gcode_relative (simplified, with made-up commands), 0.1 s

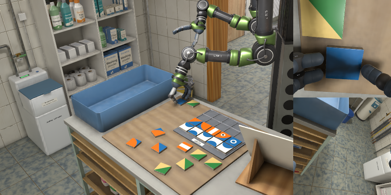R 446 -163 195, 73 46 -50, 68 -45 57, 126, tips 0 -75 146, 12 74 147, -12 74 147. L 441 265 21, 1 2 -100, 65 76 2, 47, tips 0 33 133, 12 -31 133, -12 -31 133. Base. Camera 306 1659 815, 19 -86 -48, -98 -16 -10

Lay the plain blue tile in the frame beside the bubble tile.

T2 G91 G1 X-0.4 Y-0.2 Z-0.5 A0.0 B0.0 C0.0 S31.0
T2 M100 (thumb) 0.0 -3.1 0.4
T2 M100 (index) 0.0 3.5 0.3
T2 M100 (middle) 0.0 3.5 0.3
